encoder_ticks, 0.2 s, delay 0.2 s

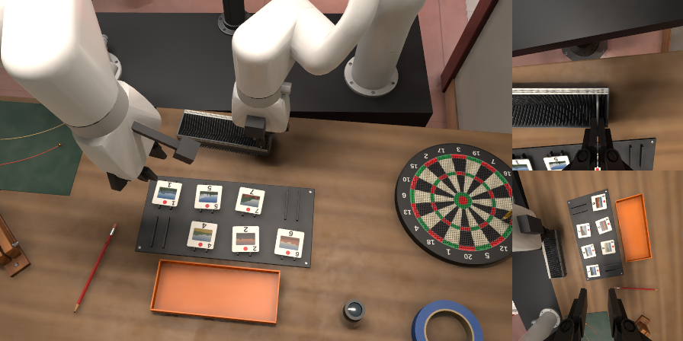R joints 32 -2 -4 105 9 78 -47, 458 -80 263, -7 15 -99, 95 -28 -11, 28. L joints 67 -16 -21 150 -8 46 -137, 299 79 69, -1 1 -100, 17 99 0, 1. Camera 774 104 881, -44 -4 -90, -3 100 -3
2411,2020,2001,3237,2154,2932,1511,28,2812,1868,1809,3751,1959,2570,487,1

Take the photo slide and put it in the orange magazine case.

2408,2035,2000,3220,2167,2951,1562,28,2810,1851,1813,3741,1957,2595,490,0
